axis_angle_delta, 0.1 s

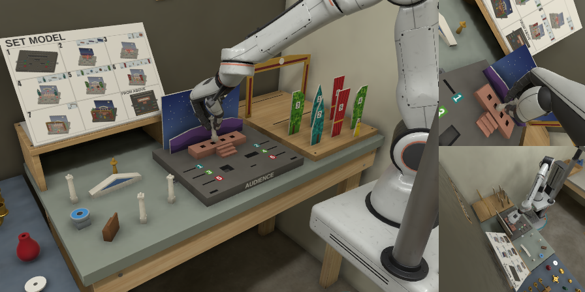R 598 231 925, 16 -32 -94, 94 34 4, 2, tips 21 54 176, 34 77 179, 9 77 178, -14 61 79, -31 59 72. Base. Camera -344 761 1436, 76 -44 -48, -50 -86 1

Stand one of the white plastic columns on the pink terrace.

position: 0.0 -0.1 -0.1; rotation: 0.73 -0.26 -0.64 3.1; gripper: 0.0; thumb: 0.1 0.9 -0.2; index: -0.2 -0.7 -0.2; middle: 0.0 -0.4 -0.2; ring: 0.0 0.0 0.0; little: 0.1 0.0 0.0
base: 0.0 0.0 0.0
